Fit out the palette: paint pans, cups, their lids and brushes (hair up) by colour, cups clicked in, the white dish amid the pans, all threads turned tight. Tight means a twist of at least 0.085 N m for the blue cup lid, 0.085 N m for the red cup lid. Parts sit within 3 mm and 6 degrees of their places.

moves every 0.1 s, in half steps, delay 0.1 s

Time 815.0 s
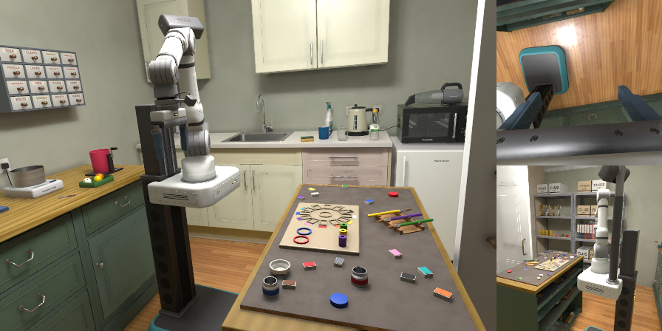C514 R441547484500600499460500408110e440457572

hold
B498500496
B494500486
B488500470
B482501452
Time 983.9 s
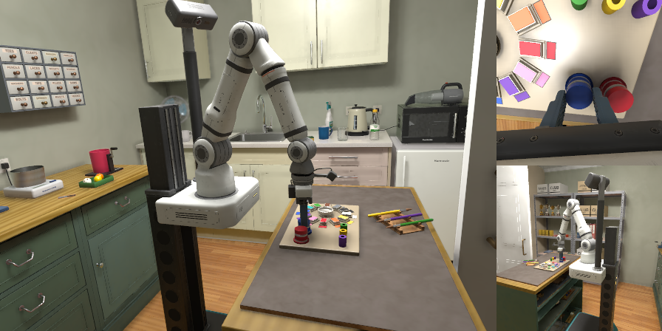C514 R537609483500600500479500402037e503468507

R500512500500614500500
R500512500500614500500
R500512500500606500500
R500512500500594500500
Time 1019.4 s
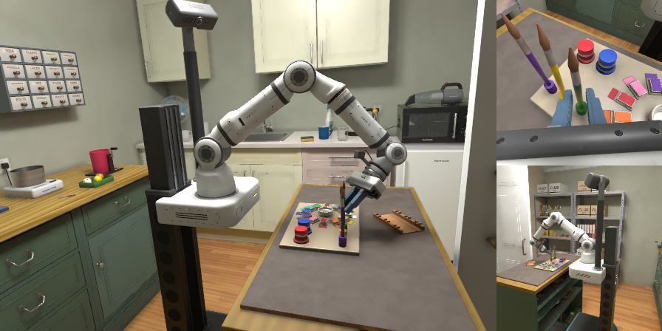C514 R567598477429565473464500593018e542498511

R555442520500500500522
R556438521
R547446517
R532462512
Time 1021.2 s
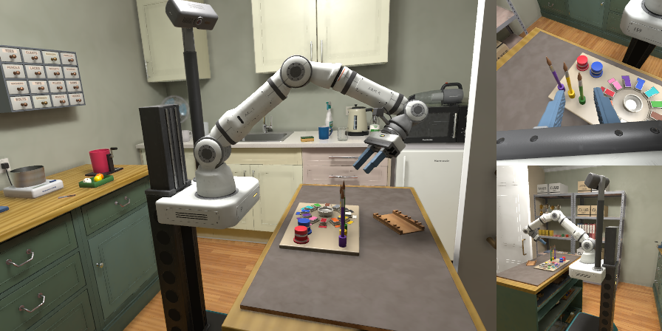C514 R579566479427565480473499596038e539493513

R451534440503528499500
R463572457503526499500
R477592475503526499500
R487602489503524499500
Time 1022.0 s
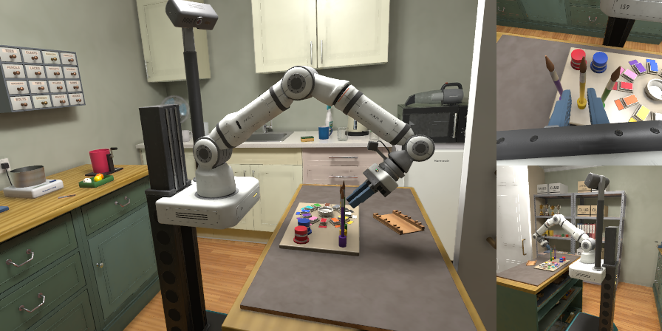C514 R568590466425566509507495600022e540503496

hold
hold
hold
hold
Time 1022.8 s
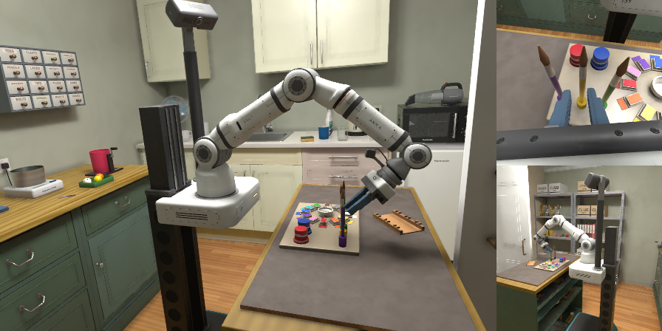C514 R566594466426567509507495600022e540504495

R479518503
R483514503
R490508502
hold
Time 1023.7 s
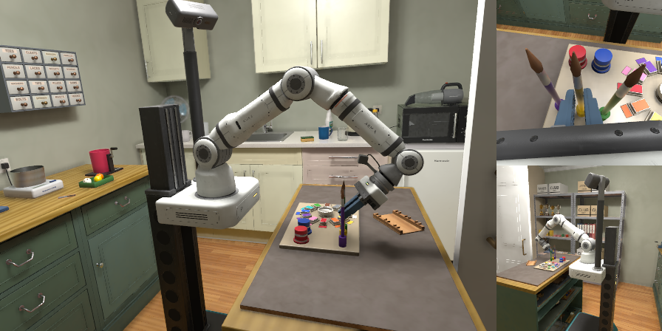C514 R562598467426566509507495600009e539503495

R500500500
hold
R500500500500500500497
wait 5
R501500503497500501500
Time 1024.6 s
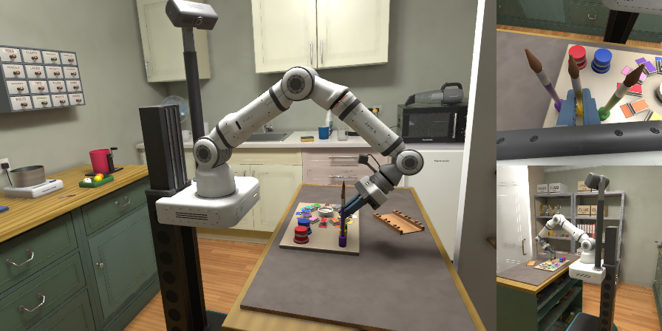C514 R562598467426566509507495600008e539503495

R501500503494500504500
R503500504494500504500
R503500504496500504500
R501500503496500503500
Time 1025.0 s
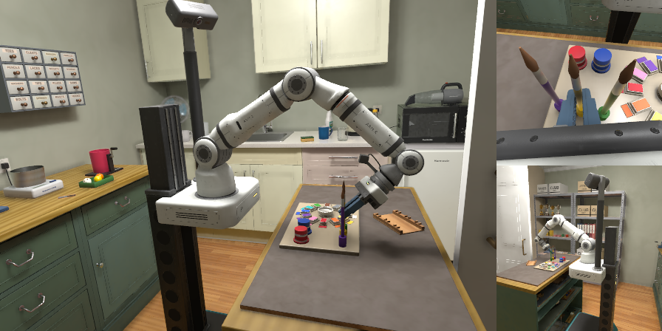C514 R562598467424565506507499600008e540503496

hold
hold
hold
R500500500500500500510
hold
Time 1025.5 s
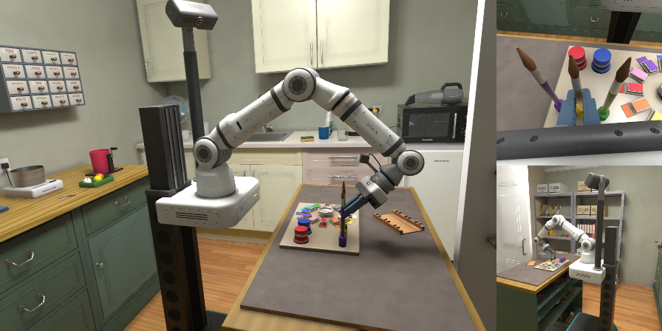C514 R562598468424564506507500600008e541503496

hold
hold
R505496498
R514486498
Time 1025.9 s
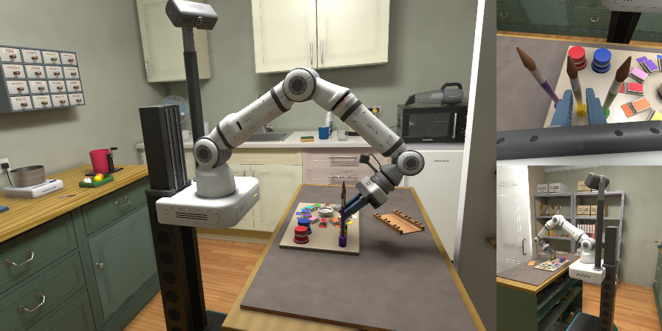C514 R562598468424564506507500600018e541504496

R525466499
R530440499
R542430496500500500522
R558436495
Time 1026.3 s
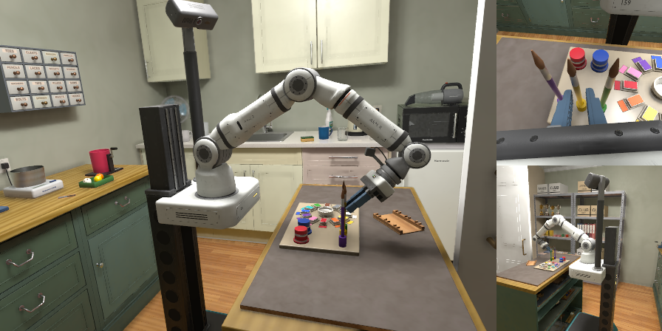C514 R567591467424564506507500600018e541503497

R561454494
R548474497
R528488498
hold
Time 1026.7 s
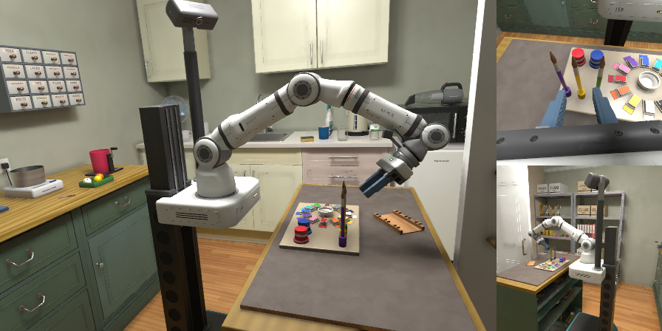C514 R578581466424564506507500600040e544508498

hold
hold
R500500500
R493502501
R476506504501496503500
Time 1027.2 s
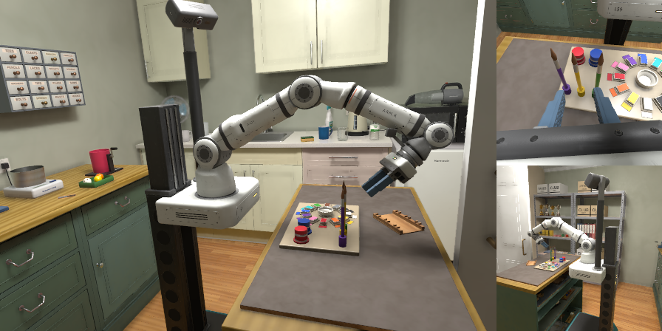C514 R579580466424564506507500600040e545509498

R457520506500492504500
R445544506500486509500
R453558506500486509481
R474552503501490507500
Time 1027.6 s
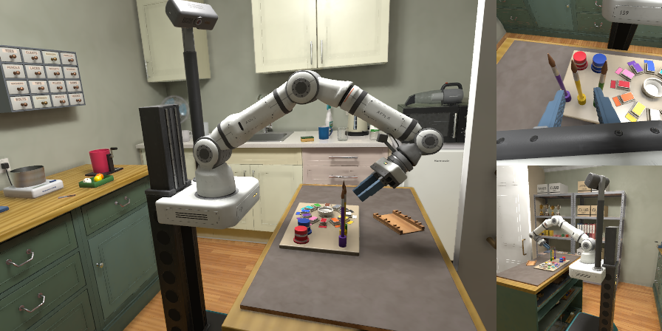C514 R572585467421562501502500600040e543505499

R493534501
hold
hold
hold
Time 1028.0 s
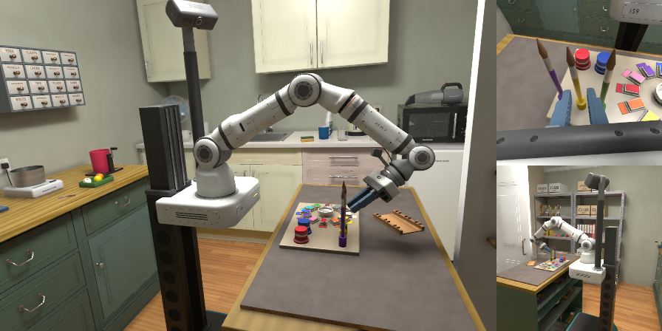C514 R569593467419559498497500600021e545508499

hold
hold
hold
R494504499
R489508499
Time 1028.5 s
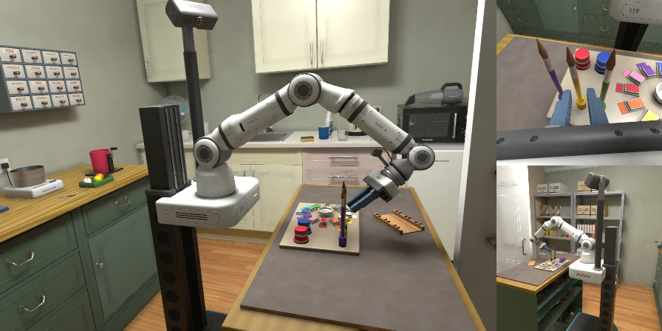C514 R568593467419559498497500600021e545507499

R485510499
R482512500
R479512501500498500500
R480514499
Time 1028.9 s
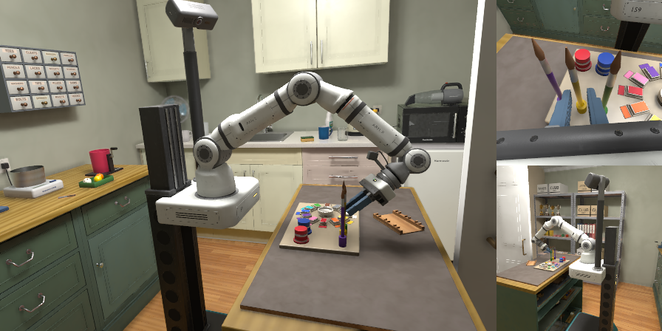C514 R565596467419559498497500600021e543506499

R482510500
R487508500
R494504499
R498502499
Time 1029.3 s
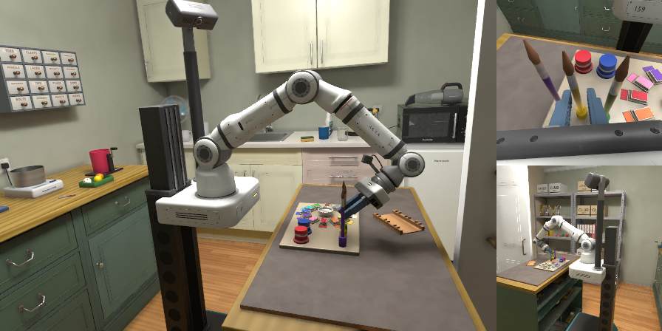C514 R562598467419559498497500600021e543505498

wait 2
R499498502500500500490
hold
R501500503
hold
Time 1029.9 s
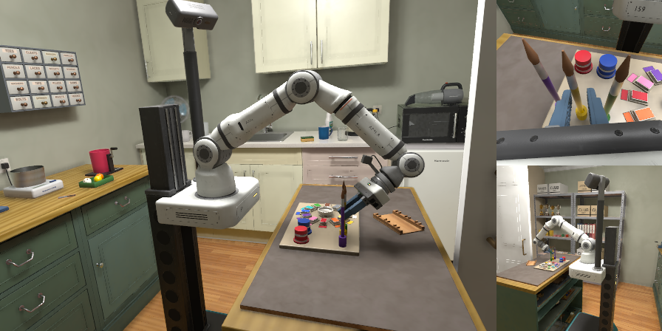C514 R562598467419559498497500600015e543505498

R500500500
R498500499500500500507
hold
hold
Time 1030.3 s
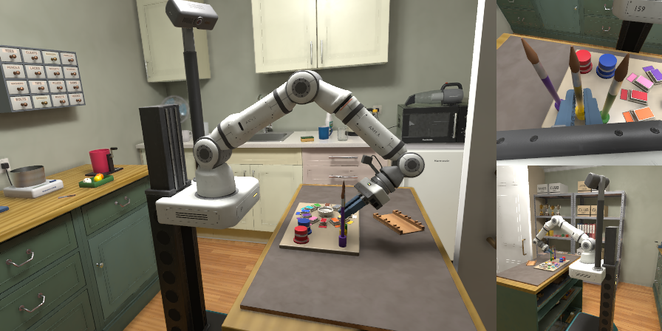C514 R562598467419559498497500600011e543505498

hold
hold
hold
hold
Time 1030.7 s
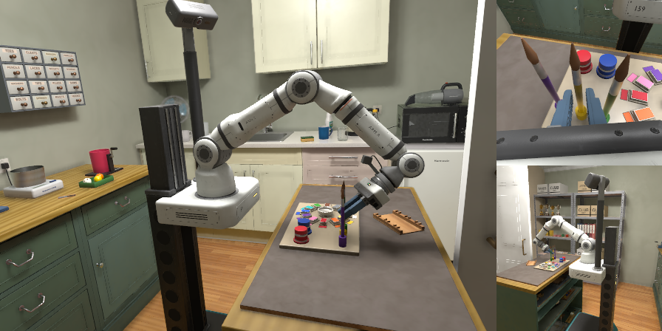C514 R562598467419559498497500600018e543505498

hold
hold
hold
hold
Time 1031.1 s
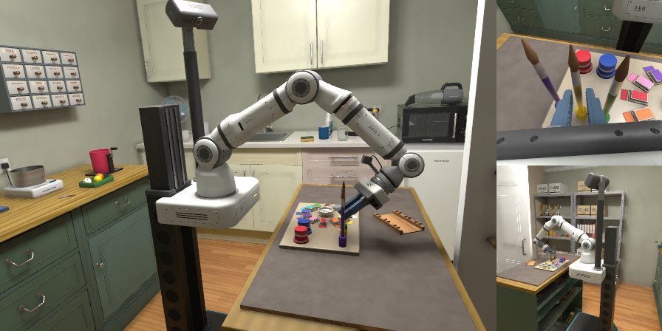C514 R562598467419559498497500600018e543505498

hold
hold
hold
R509492500
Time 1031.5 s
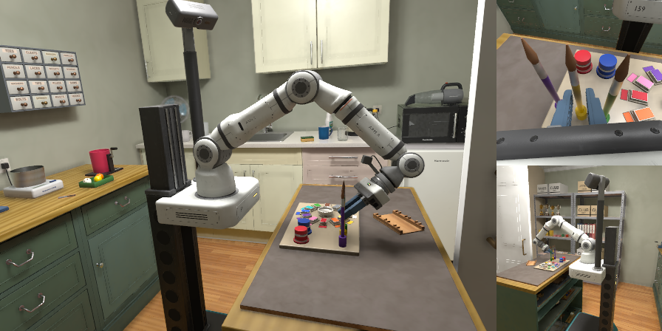C514 R562598467419559498497500600018e543505498

R520484501
R537468503
R548454502
R553444502
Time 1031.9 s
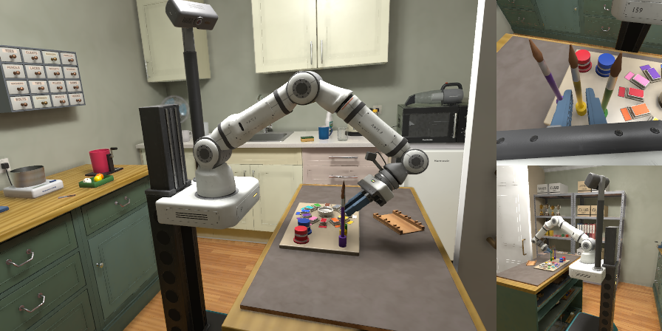C514 R566594468419559498497500600018e544506499

R547442501500500500522
R533452501
R520470501
R509486500
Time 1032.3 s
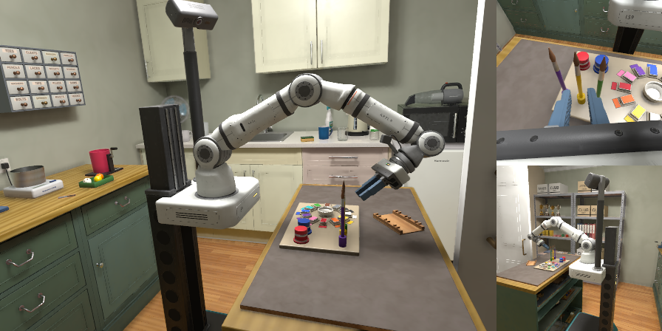C514 R576583468419559498497500600027e545508501

hold
hold
R499500502
hold
hold
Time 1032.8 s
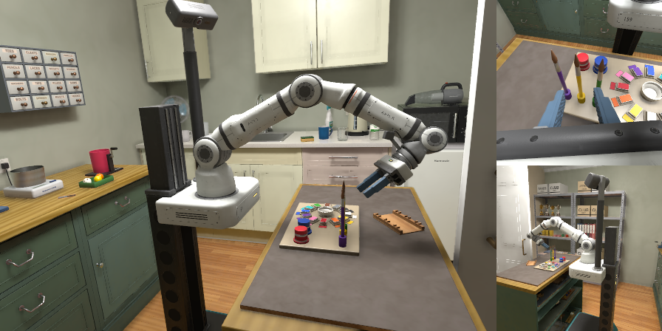C514 R577582468419559498497500600040e546508501

hold
hold
hold
hold
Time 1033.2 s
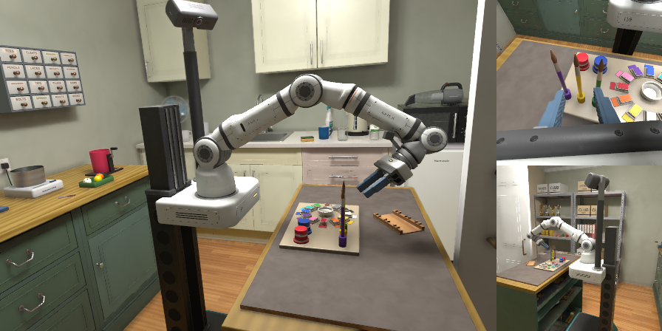C514 R577582468419559497497500600040e546508501

hold
hold
hold
hold
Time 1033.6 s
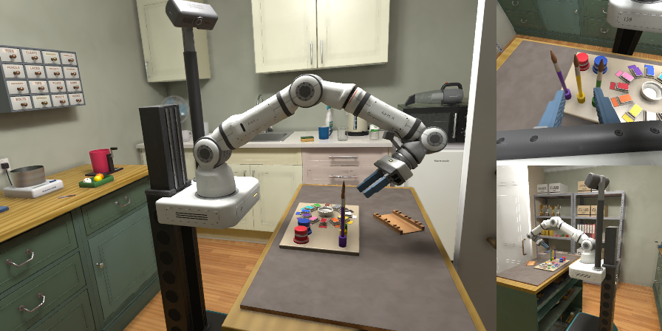C514 R577582468419559497497500600040e546508501

done
